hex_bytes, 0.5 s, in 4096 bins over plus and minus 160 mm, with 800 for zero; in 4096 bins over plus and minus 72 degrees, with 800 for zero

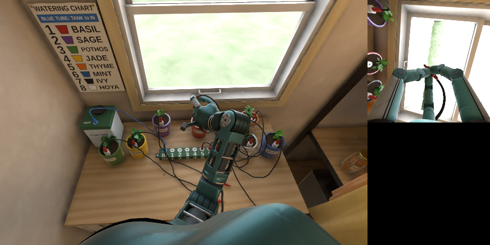R 50 495 505, -30 18 94, 34 -90 28, 2, tips 0 -5 145, 10 6 150, -10 6 150. Base. Head -40 52. Camera 874, 0 78 62, 100 0 0

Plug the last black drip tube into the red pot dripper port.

45C4C3B4CA3E679691D4E800800800800800800800800800800800800800800
